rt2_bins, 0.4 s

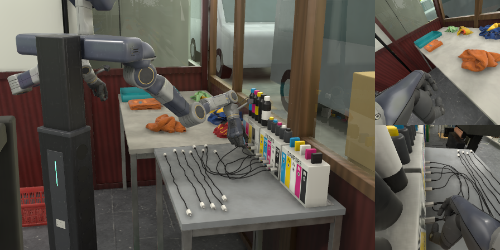R 540 -477 47, 32 -36 -88, -94 -22 -25, 11, tips 19 29 107, 18 64 108, 6 44 72, -10 41 64, -21 39 59. L 451 267 194, 11 -23 -97, -91 -42 0, 7, tips 18 -31 106, 18 -63 108, 7 -44 74, -10 -40 66, -21 -40 59. Base. Camera -1259 -1146 692, 84 46 -28, 48 -88 0

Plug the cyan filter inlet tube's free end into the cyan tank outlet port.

0 125 132 133 128 128 128 237 127 129 128 128 127 128 128 127 129 128 128 129 128 128 128 128 128 128 128 128 128 237 128 128 128 128 128 128 128 128 128 128 128 128 128 128 128 128 128 128
